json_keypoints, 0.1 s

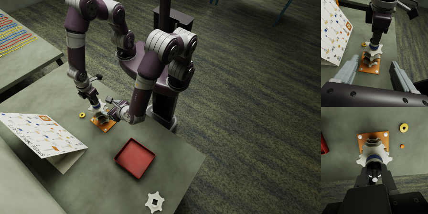R 390 -164 252, -1 0 -100, 7 -100 0, 31. L 393 -1 335, -1 -82 -58, -100 2 -1, 71. Base. Camera 585 408 1001, -45 -27 -85, -57 82 4
{"right": {"points": [390.4, -163.6, 372.3, 388.1, -139.0, 252.2, 391.5, -189.4, 252.4]}, "left": {"points": [395.2, 97.2, 404.2, 348.0, 0.1, 334.8, 438.9, -1.9, 335.4]}, "base": [0.0, 0.0, 0.000]}

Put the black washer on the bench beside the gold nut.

{"right": {"points": [390.4, -163.7, 388.3, 389.2, -154.3, 268.2, 390.5, -174.2, 268.3]}, "left": {"points": [395.3, 97.4, 404.2, 348.1, 0.3, 334.8, 439.0, -1.7, 335.4]}}
